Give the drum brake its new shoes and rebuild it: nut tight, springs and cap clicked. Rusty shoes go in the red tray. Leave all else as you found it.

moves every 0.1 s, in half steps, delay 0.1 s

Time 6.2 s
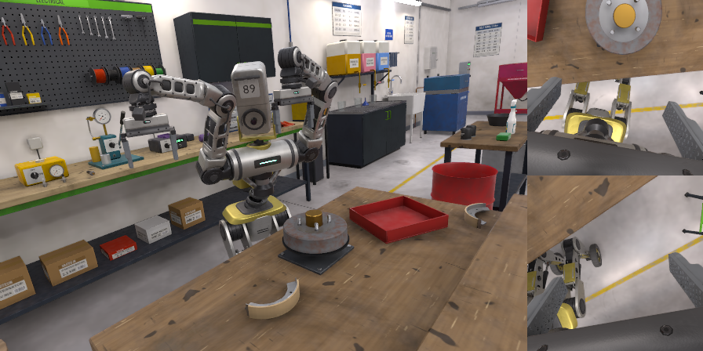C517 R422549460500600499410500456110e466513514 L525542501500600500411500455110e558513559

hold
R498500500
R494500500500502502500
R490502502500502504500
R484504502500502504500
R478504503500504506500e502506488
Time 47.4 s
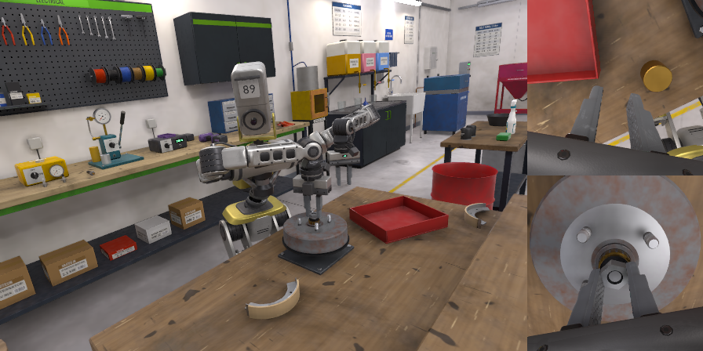C517 R533609482499600500594501465025e462555474 L570603534500600499400500498027e610548594

R498498500500390500500
R498498500500386500500
R498498500500386500500
R498498500500384500500
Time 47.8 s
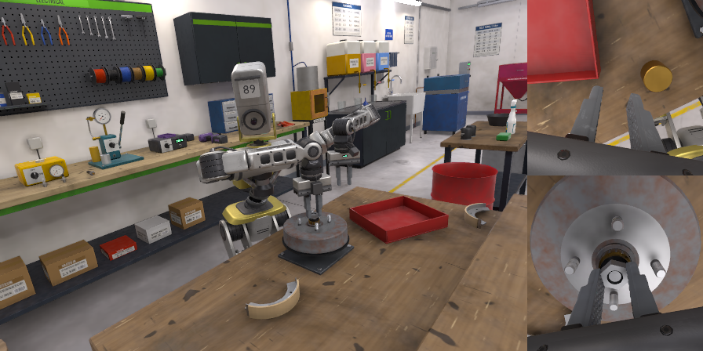C517 R533609482500600500588500547025e462559472 L570603534500600499400500498027e610548594

R498498500500384500500
R498498500500386502500
R498498500500386502500
R498496500500384500500e500506498
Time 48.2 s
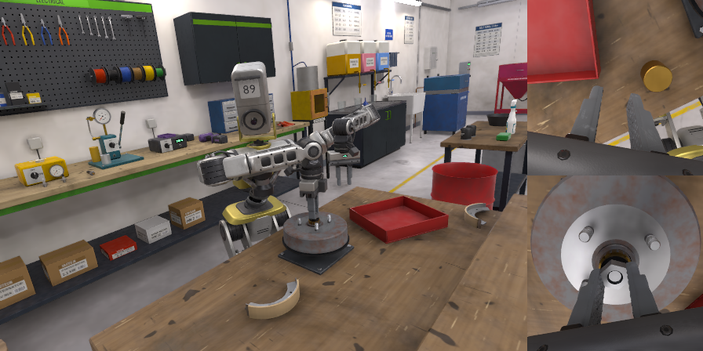C517 R533609482500600500521500598025e462562472 L570603534500600499400500498027e610548594

R498496500500384500500
R498496500500386502500
R498496498500386502500
R498496498500384500500
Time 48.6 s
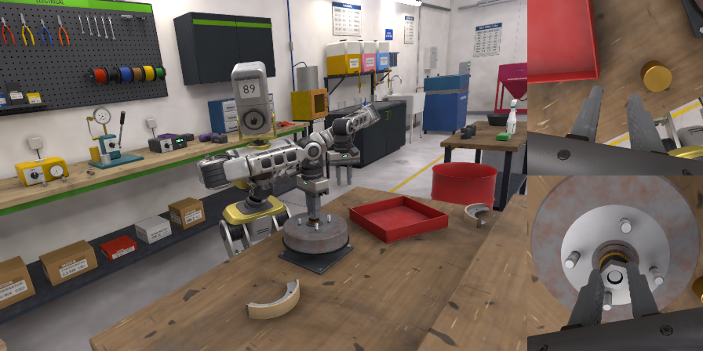C517 R533609482500600500438500579025e463564471 L570603534500600499400500498027e610548594

R498496498500384500500
R498494498500386502500
R498494498500386500500
R498494498500384500500
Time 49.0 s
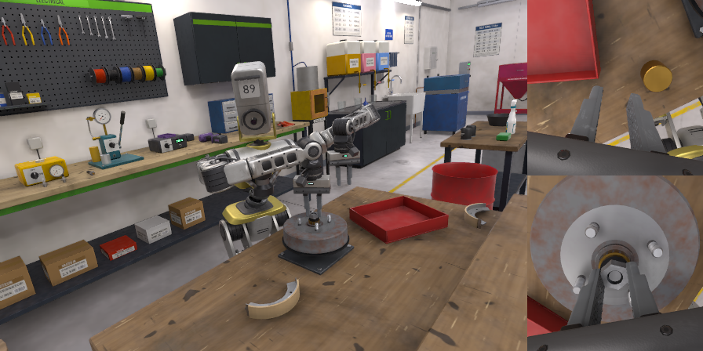C517 R533609482500600501400500503025e463567471 L570603534500600499400500498027e610548594

R498494498498384500500
R498494498498386500500
R498494498500386500500
R500494498500384500500
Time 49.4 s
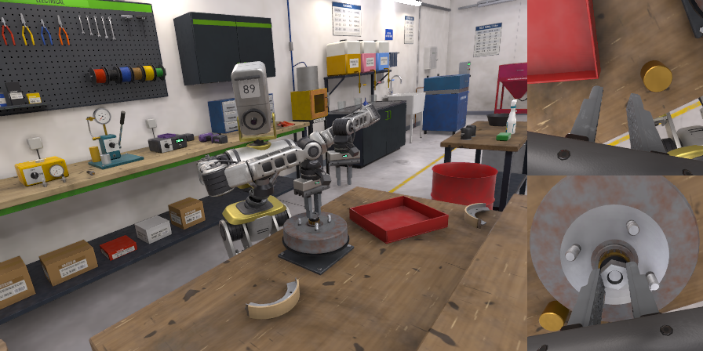C517 R533609482500600501433500426025e463569471 L570603534500600499400500498027e610548594

R500492498498384500500
R500492498498388500500
R500492498500422500500
R500492498500466500500
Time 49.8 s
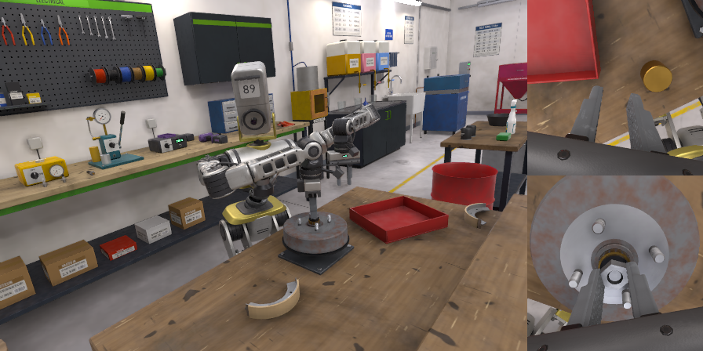C517 R533609482499600501503501400025e464570471 L570603534500600499400500498027e610548594

hold
hold
R500500500500500500500
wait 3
R500500500500500500511
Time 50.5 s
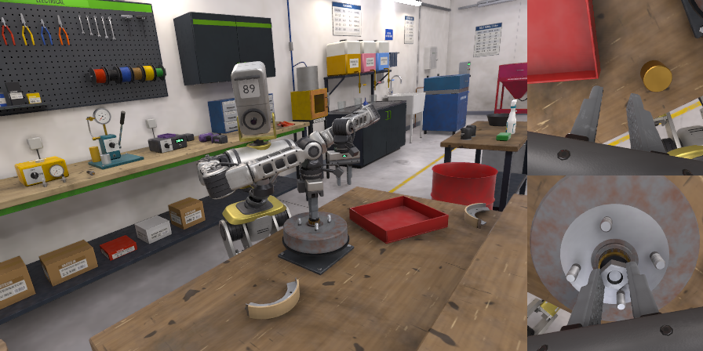C517 R533609482499600501507501400025e464570471 L570603534500600499400500498027e610548594

hold
hold
R500498500498532500500
R500496500498578500500e496478502
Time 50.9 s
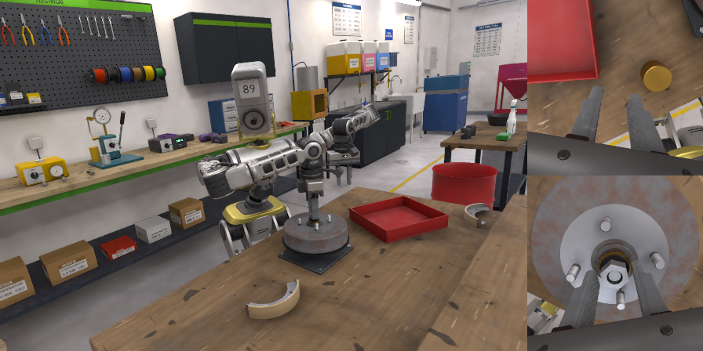C517 R533609482499600500504500400036e464570471 L570603534500600499400500498027e610548594

R500496500500606500500e494464504
R500496498500614500500
R500498500500616498500
R500500500500616498500
